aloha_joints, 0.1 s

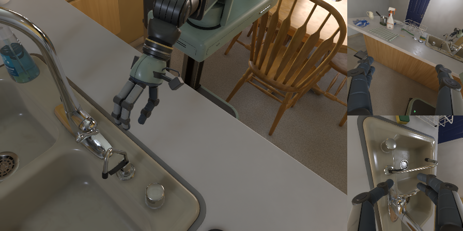R joints 68 107 8 -6 -68 20, 242 -699 204, 15 -61 -78, -1 -79 62, 49, tips 0 -34 146, 12 33 147, -12 33 147. L joints 14 103 75 67 -95 25, 575 71 280, 23 -89 -40, -92 -34 21, 126, tips 0 75 145, 12 -74 147, -12 -74 147. Torso joints 674. Camera 497 -898 662, -35 48 -81, 74 67 7
[0.248, 1.790, 0.075, 1.169, -1.650, 0.439, 1.00, 0.000, 0.075, 0.145, 0.012, -0.074, 0.147, -0.012, -0.074, 0.147, 1.183, 1.867, 0.008, -0.097, -1.189, 0.351, 0.39, 0.000, -0.034, 0.146, 0.012, 0.033, 0.147, -0.012, 0.033, 0.147, 0.674]

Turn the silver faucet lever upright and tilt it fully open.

[0.248, 1.790, 0.075, 1.169, -1.650, 0.439, 1.00, 0.000, 0.075, 0.145, 0.012, -0.074, 0.147, -0.012, -0.074, 0.147, 1.199, 1.818, 0.006, -0.213, -1.094, 0.853, 0.39, 0.000, -0.034, 0.146, 0.012, 0.033, 0.147, -0.012, 0.033, 0.147, 0.674]
